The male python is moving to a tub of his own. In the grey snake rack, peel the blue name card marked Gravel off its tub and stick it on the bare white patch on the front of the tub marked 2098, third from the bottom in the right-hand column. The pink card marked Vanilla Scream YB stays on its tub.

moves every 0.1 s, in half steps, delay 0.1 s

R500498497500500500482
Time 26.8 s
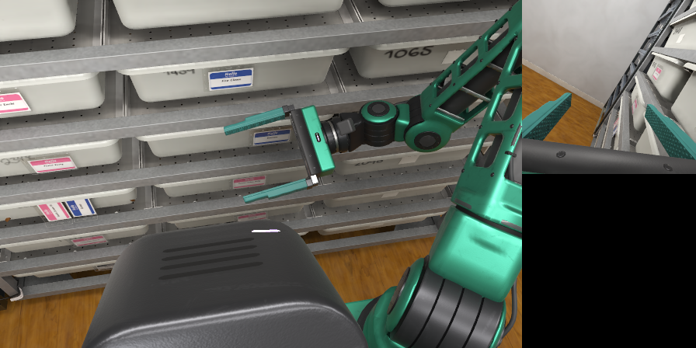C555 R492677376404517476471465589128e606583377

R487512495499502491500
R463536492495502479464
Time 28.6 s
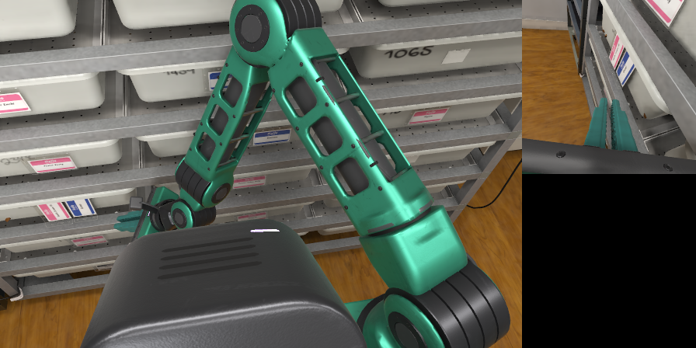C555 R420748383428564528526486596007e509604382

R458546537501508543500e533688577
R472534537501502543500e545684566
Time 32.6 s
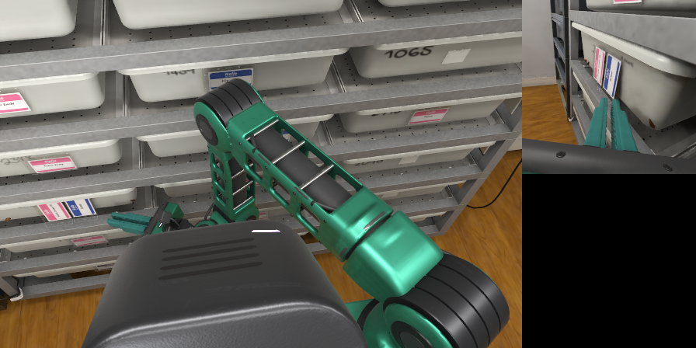C555 R412759393409528532533500594007e491651382

R483508517
R466516534e501512502
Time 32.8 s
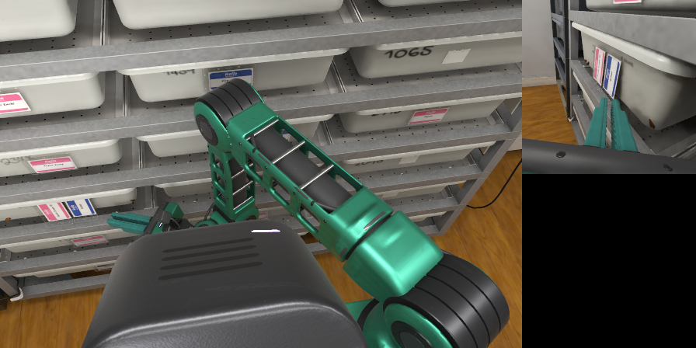C555 R412759393409528532533500594007e491651382

R461516535
R467510523
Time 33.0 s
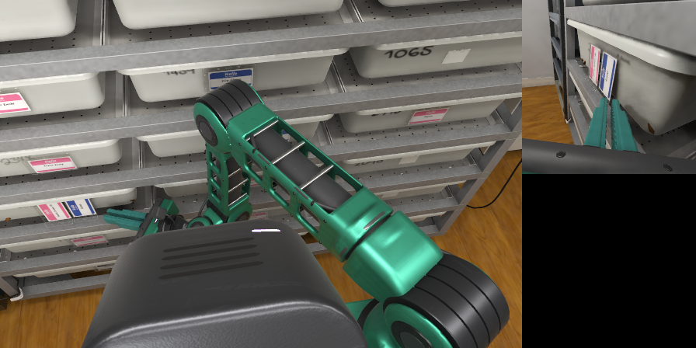C555 R407762397409527532533500594007e491651382

R476506515
R477502506
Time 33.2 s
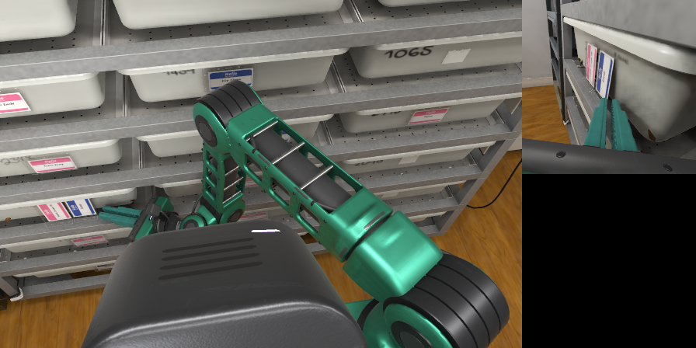C555 R404763400409527532533500594007e491652382

R481500501
R483498497
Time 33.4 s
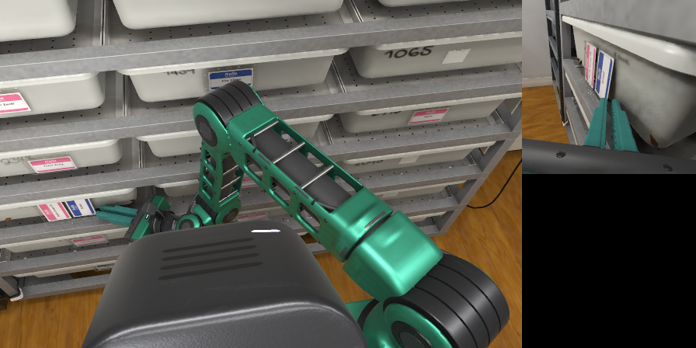C555 R402763400409527532533500594007e491652382

R488496497
R490496497
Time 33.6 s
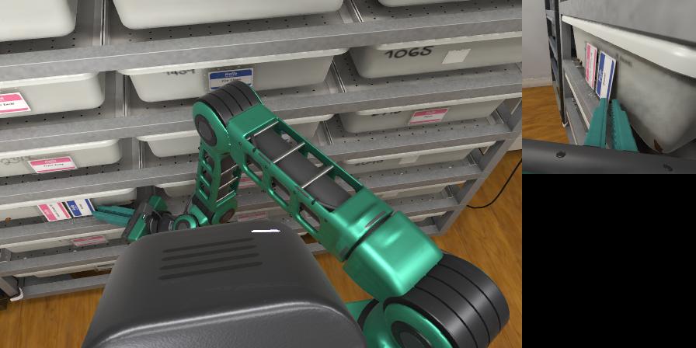C555 R400763400409527532533500594007e491651382

R493498497
R496498498
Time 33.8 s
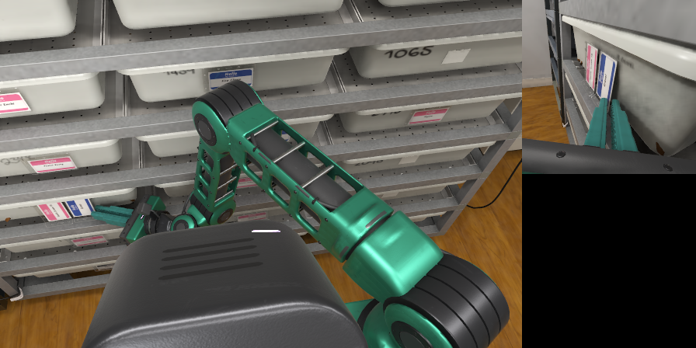C555 R399763400409528532533500594007e491651382

hold
R500498497500498500492
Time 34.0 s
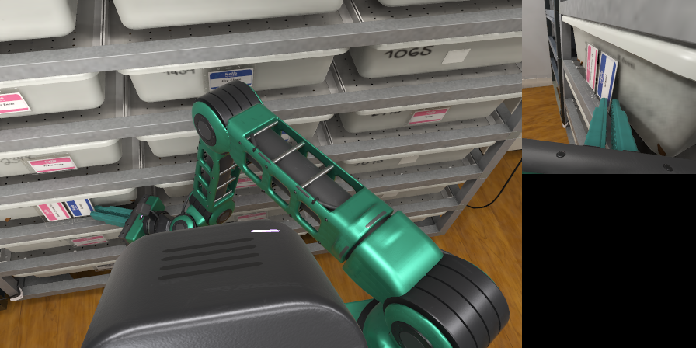C555 R399763400409528532533500594007e491651381

hold
hold
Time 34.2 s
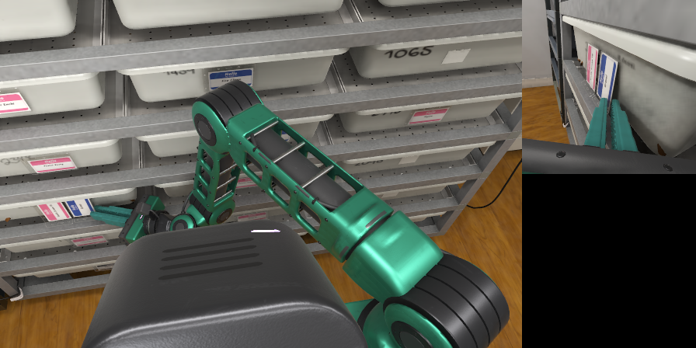C555 R399763400409528531533500595007e491651382

hold
hold
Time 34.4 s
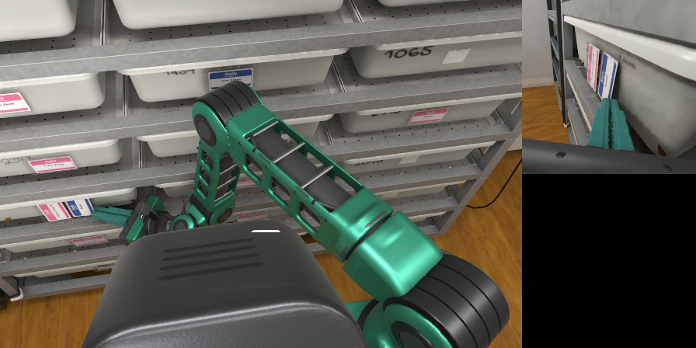C555 R399763400409527531532500595002e491651381

hold
R502496496e500512500
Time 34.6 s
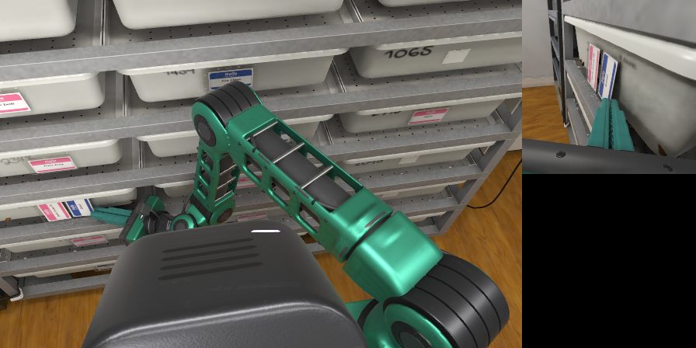C555 R399763399409527531532500595002e491651381

R503496488e498510497
R509494479
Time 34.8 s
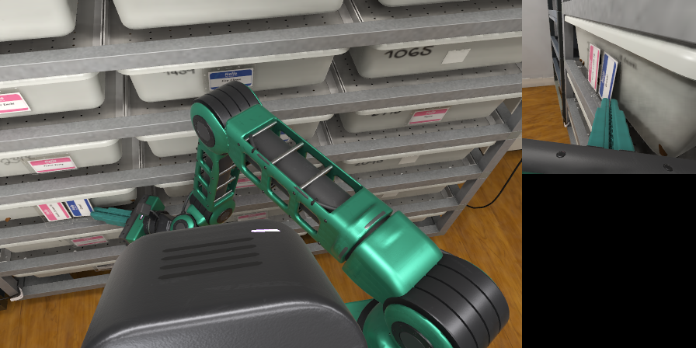C555 R399763399409528530532500595002e490651381

R516492474
R522490472
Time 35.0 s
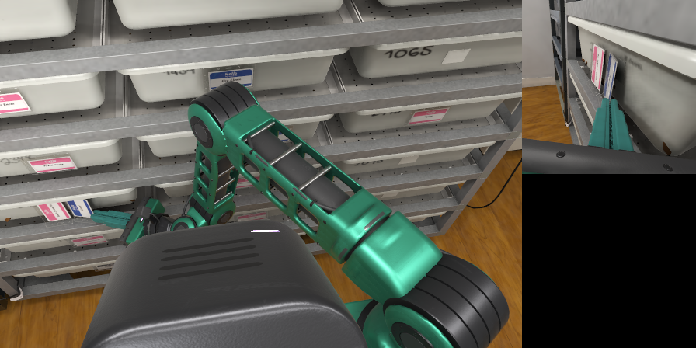C555 R400763397409528531532500595001e489651380

R522490472
R515492480
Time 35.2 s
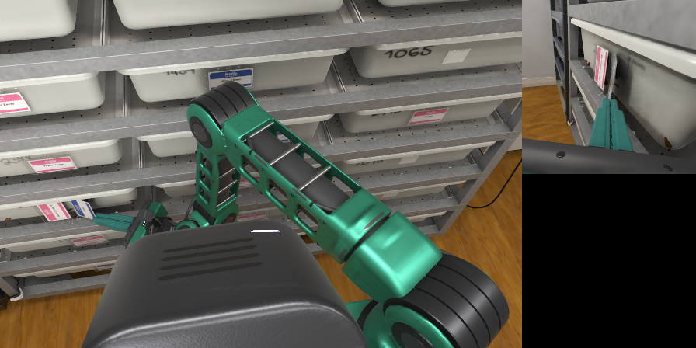C555 R402762394409528531532500595001e489650380

hold
hold
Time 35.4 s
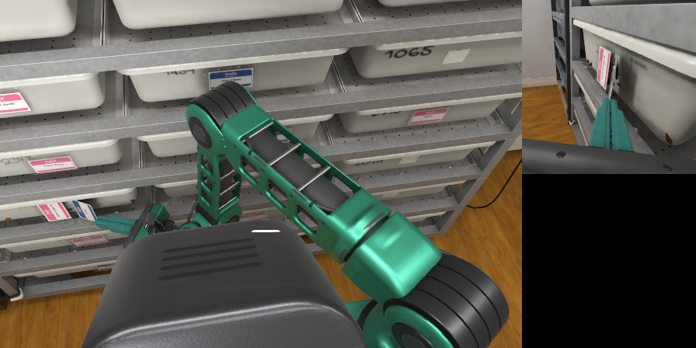C555 R403761392409528531532500595001e489650380

hold
R513498483498504494500
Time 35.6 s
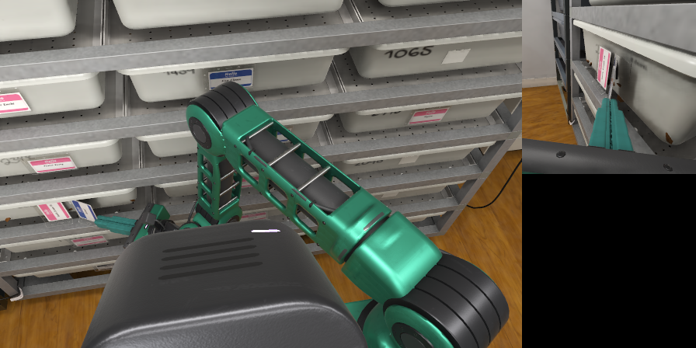C555 R403761392409528531532500595001e488650380

R525496470497506485500e502462499
R539492458495506479500e508434501
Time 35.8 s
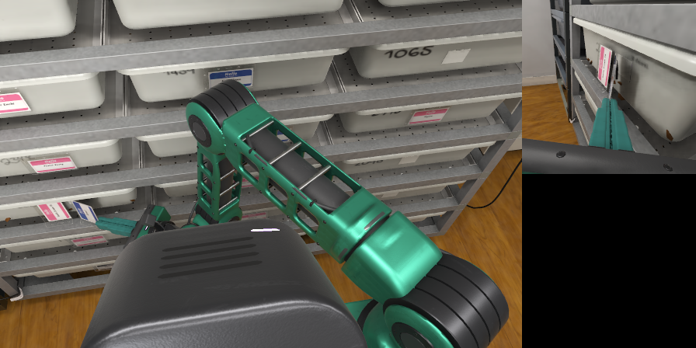C555 R405762390411531532534500594001e489649380

R548490454493506473500
R565482454492508469500e538398512
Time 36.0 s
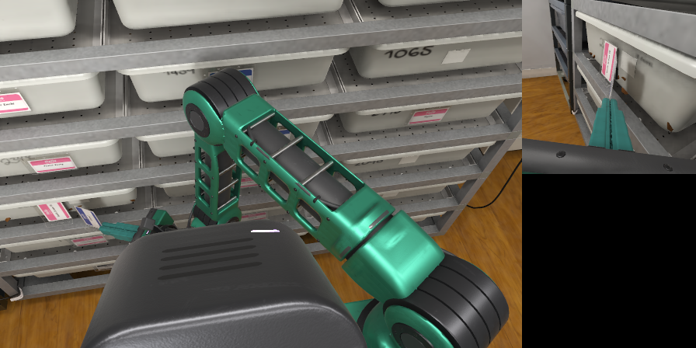C555 R409761386414538534536499593001e488642379

R580472457492506464500e536382499
R597460470489504464500e541374493
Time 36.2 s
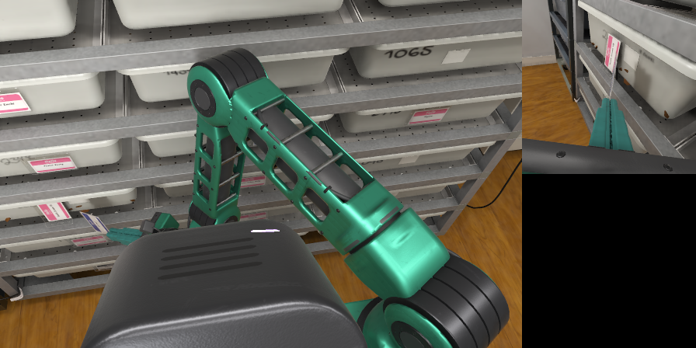C555 R416759381420548535538497592001e491631379

R606454486488504467500
R611450504488502469500
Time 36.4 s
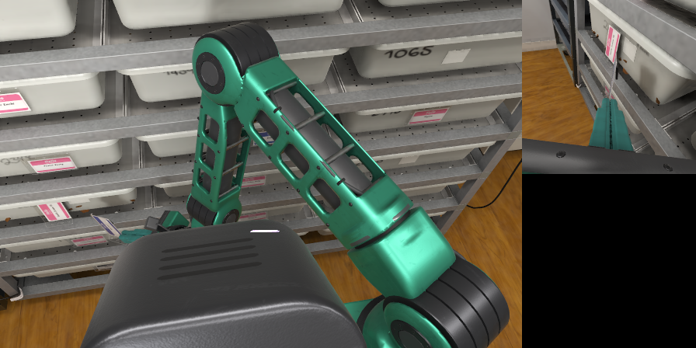C555 R429753379428561533539496592001e497612377

R610450513489500474500
R606454525489498481500
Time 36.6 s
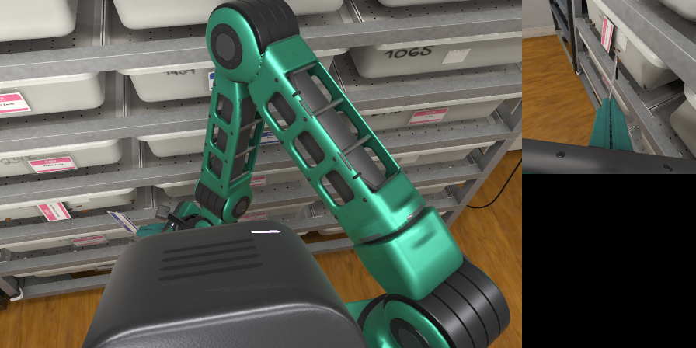C555 R440749380434568530538496592001e504600376

R609454528490496485500
R605460533490494490500
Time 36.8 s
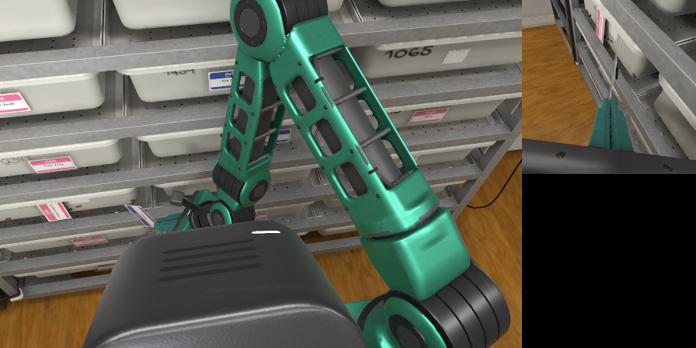C555 R448745382436572528538497593001e509596377

R608462534491494491500
R609472535494494495500
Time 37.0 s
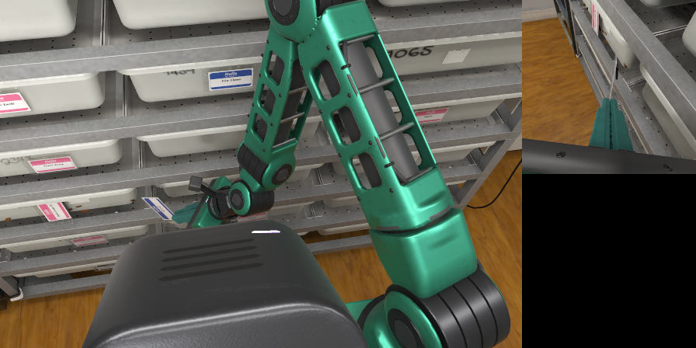C555 R459741386439575525536499593001e520589379

R609478533493494497500
R615488531494494499500
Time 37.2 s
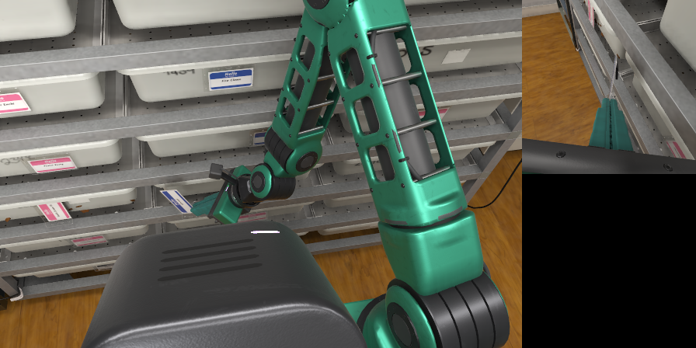C555 R471739389440577522534500594001e532585381

R613496525496494501500
R614506522496496505500
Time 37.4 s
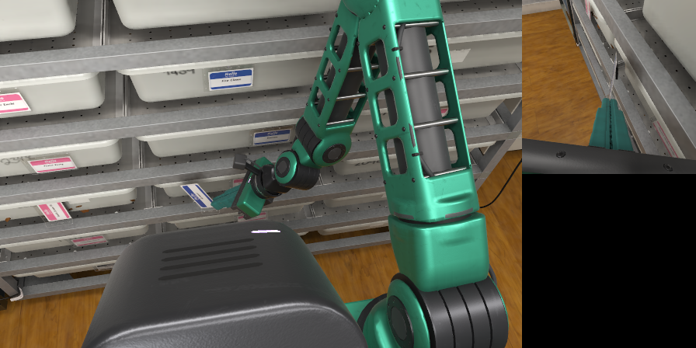C555 R482738392440577519532501595001e544583384

R614512519496496505500
R616518518497496507500
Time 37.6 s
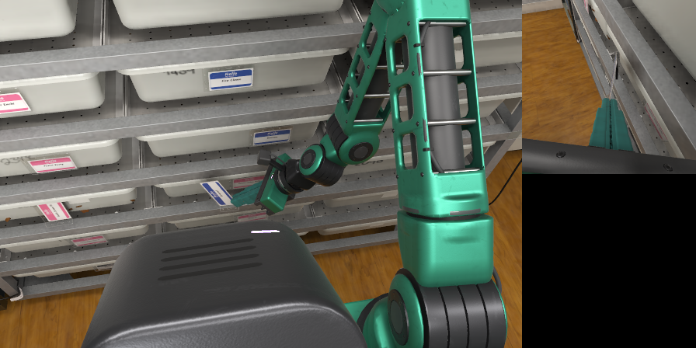C555 R494739395438577517531503595001e556585387

R610520513500496507500
R613526513501498509500
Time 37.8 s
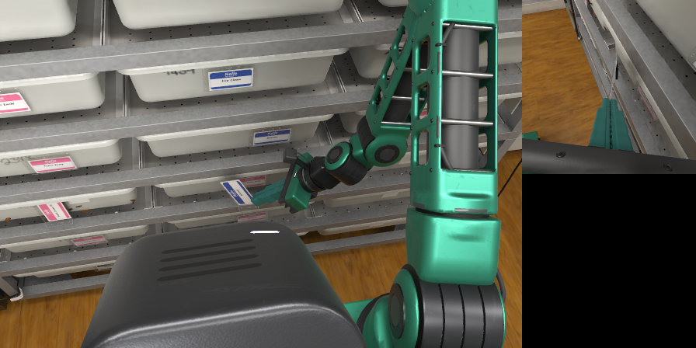C555 R506741397436575516529505596001e569588390

R609526511501498509500e603560517
R614528512501498509500
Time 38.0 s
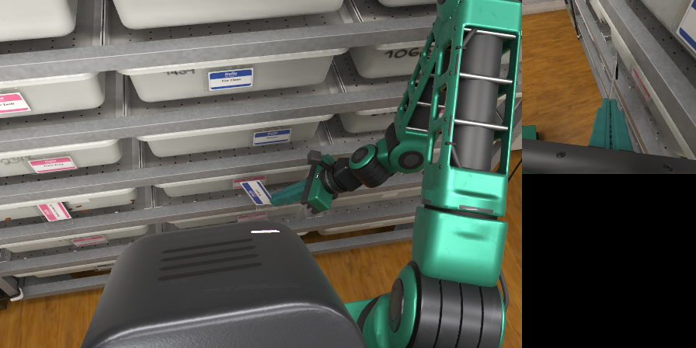C555 R517743398434573516528505596001e582593392

R611528511503498510500
R610528510501498512500
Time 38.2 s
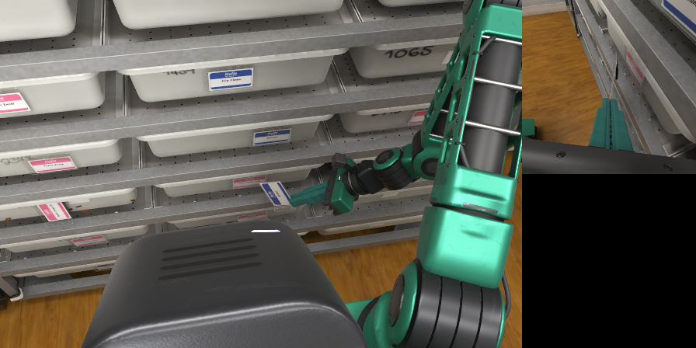C555 R529746400431571516527505596001e593598392

R611526511501498512500
R610522513503498510500
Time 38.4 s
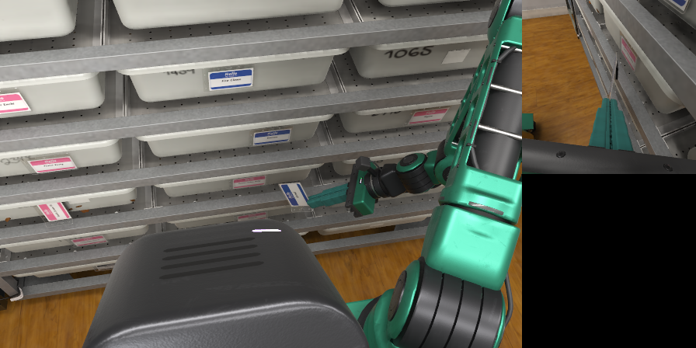C555 R540749401428568515526506596001e605603391

R614522515504500512500
R609518515504500512500
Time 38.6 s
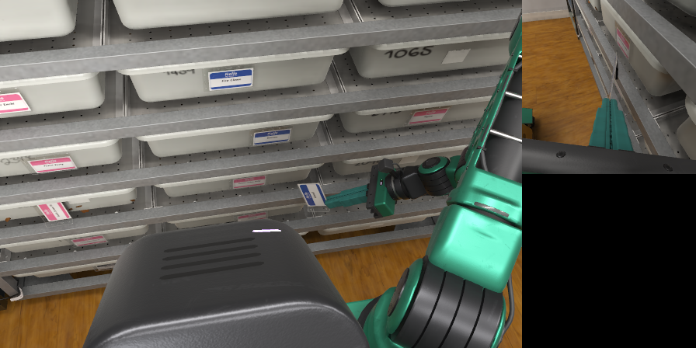C555 R552752403426565516526506596001e615608389

R613518517504500512500
R609516518505500514500e571570476
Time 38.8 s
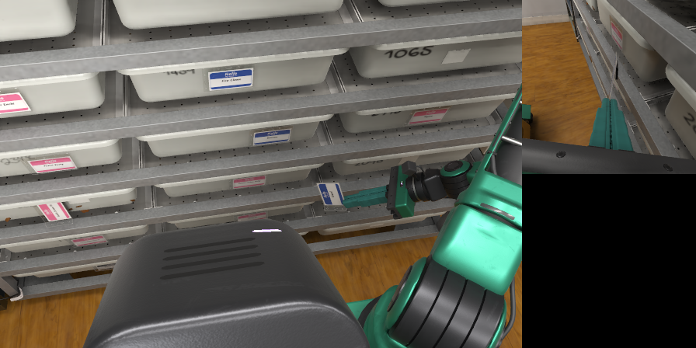C555 R564754405423561516525506597001e624613386

R610514520505500514500
R611512524505502514500
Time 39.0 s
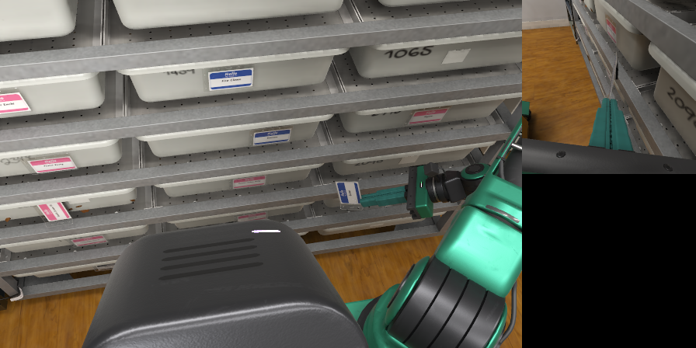C555 R578756408419556517525506597001e636622381

R611512529505502514500
R606512532508504514500
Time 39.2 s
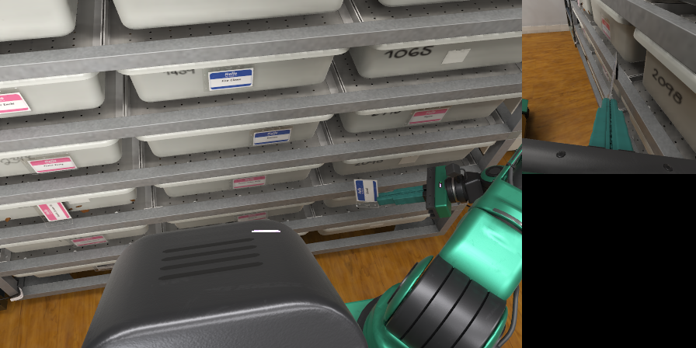C555 R587757410417553518525506597001e640625378

R603510534508506514500
R597508536508506514500
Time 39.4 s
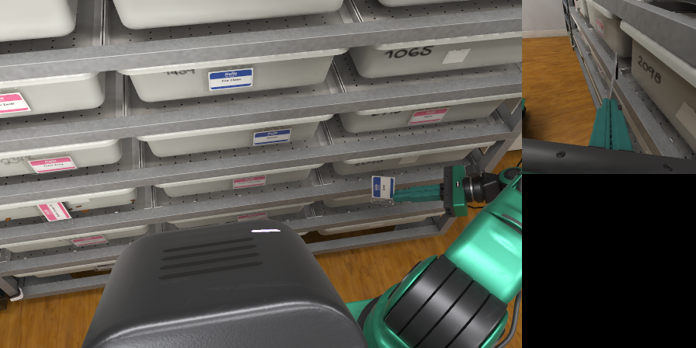C555 R601759414414547521526505596001e652637369

R588508538509508513500
R574508538509508513500
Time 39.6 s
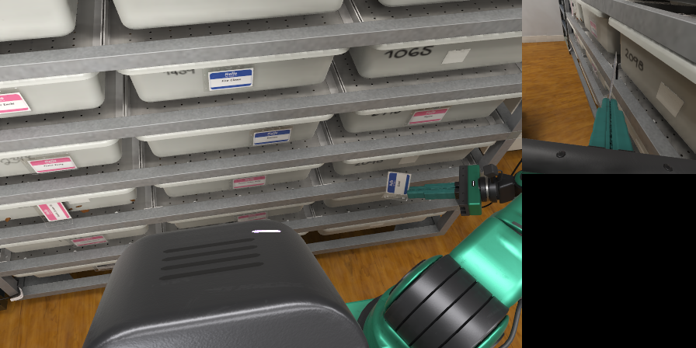C555 R608759418413544522527504596001e656642366

R564508538508510511500e539610438
R552508534507510510500e531598441
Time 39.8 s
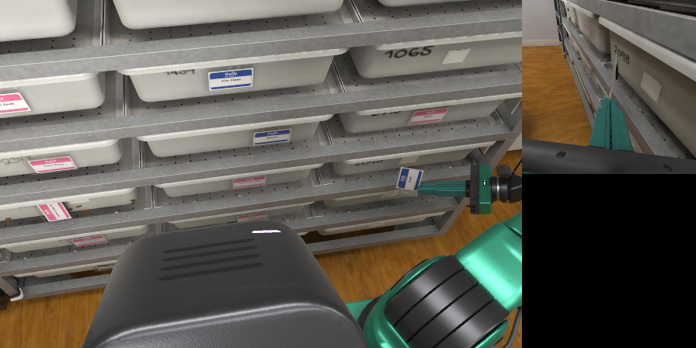C555 R616761422412539526529503596001e661651359

R541502530507510507500
R524500520506506505500
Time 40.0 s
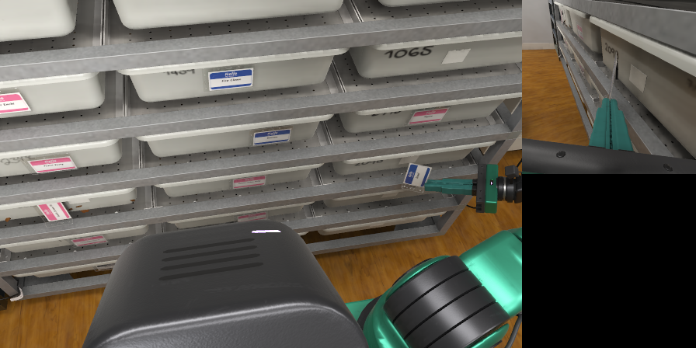C555 R621761425411536530532502595001e665660352

hold
hold
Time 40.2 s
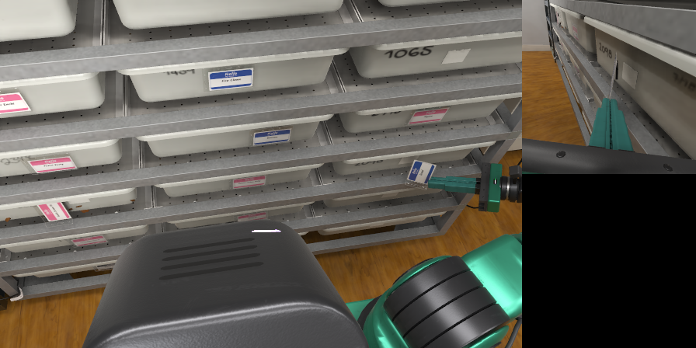C555 R623762427411534532534500594001e666665349

hold
hold
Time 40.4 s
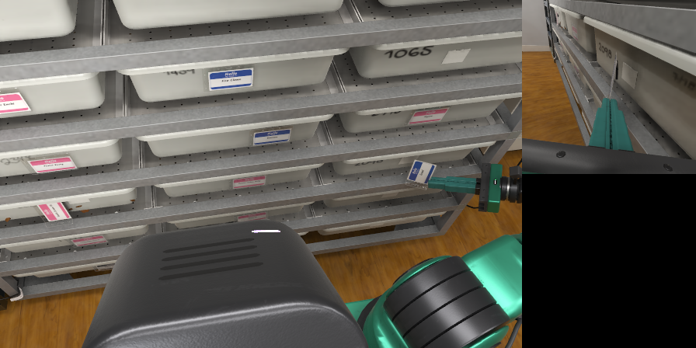C555 R623762427411534532534500594001e667666349

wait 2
R496498498
hold
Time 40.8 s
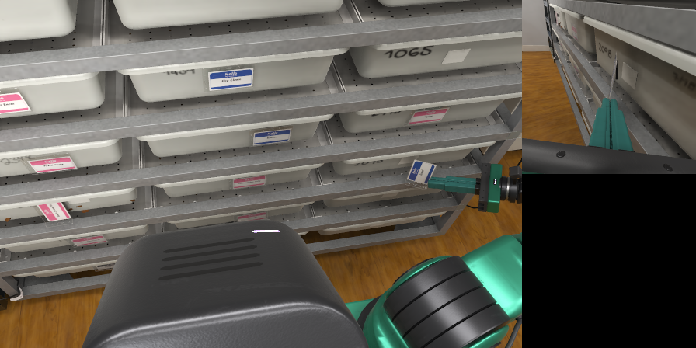C555 R623762427411534532534500594001e666666349

hold
hold
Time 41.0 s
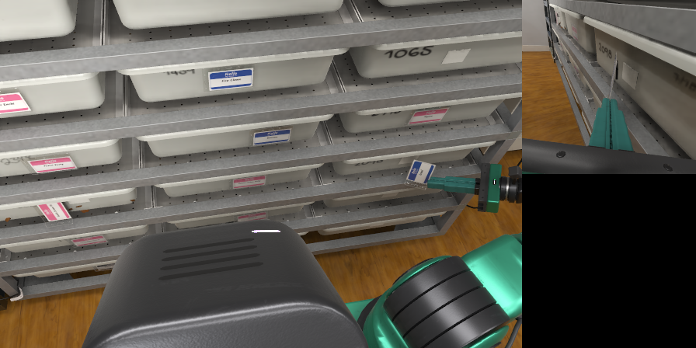C555 R622762427411534532534500594001e666666349

R486502515
R475508530499500498500
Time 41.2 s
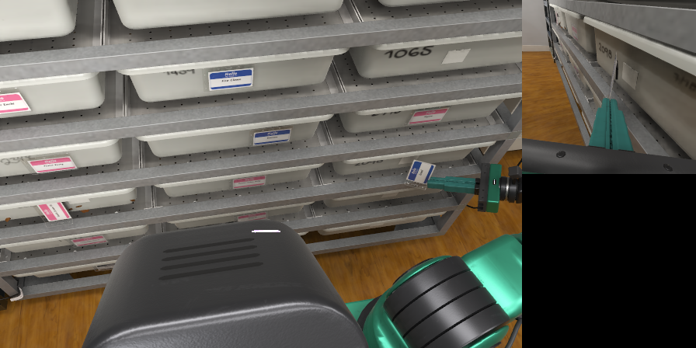C555 R622762427411534532534500594001e666666349

R476508535
R489504533
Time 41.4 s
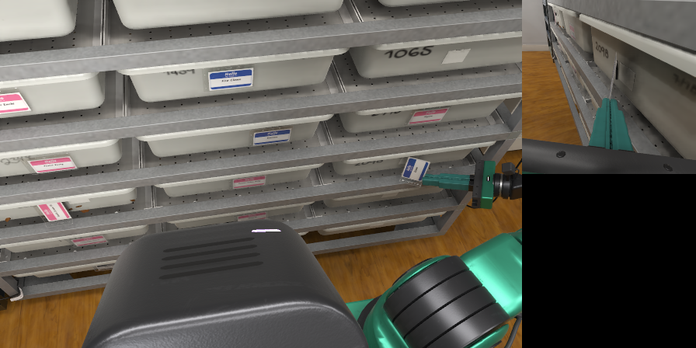C555 R619763431412534532534501594001e665666351

R494504529
R495504528
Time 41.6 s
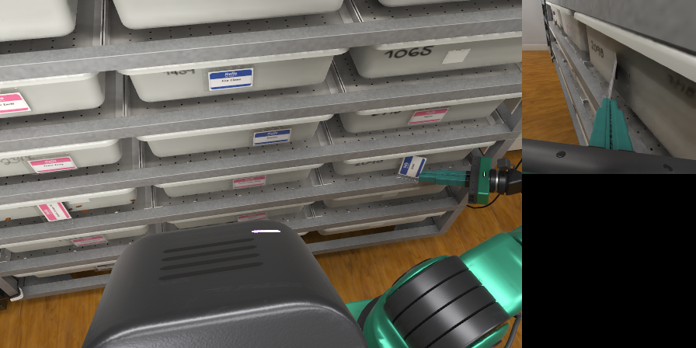C555 R619763434411534531533500594001e664668353

R494502526
R495502521
